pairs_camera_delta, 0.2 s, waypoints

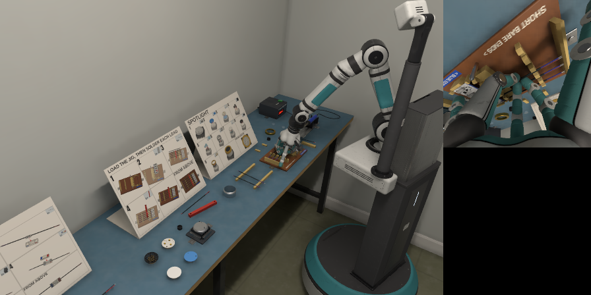R 313 28 1970, -23 74 63, -80 -51 31, 7, tips 0 -6 146, 116 -38 125, 9 12 148, -8 11 148, -109 -35 131. Base. Camera 1105, 1 -84 -53

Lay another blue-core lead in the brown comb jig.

position x=+0 y=+0 z=+0 grip=+1 thumb thumb_x=+0 thumb_y=-2 thumb_z=+0 index index_x=+0 index_y=+0 index_z=+0 middle middle_x=+0 middle_y=+0 middle_z=+0 ring ring_x=+0 ring_y=-1 ring_z=+0 little little_x=-2 little_y=-1 little_z=-2 | base forward=+0 left=+0 turn_left=+0.0
